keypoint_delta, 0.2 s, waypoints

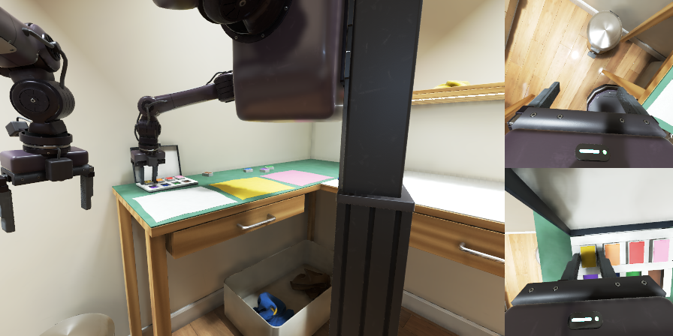R -408 204 883, -17 97 19, 73 0 68, 35. L -381 160 419, -16 98 8, 44 0 90, 110. Base. Camera 1031, 0 17 99, 100 0 0

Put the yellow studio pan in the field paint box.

R500487500497500497504500503 L500500500500500500500500500 B500500500
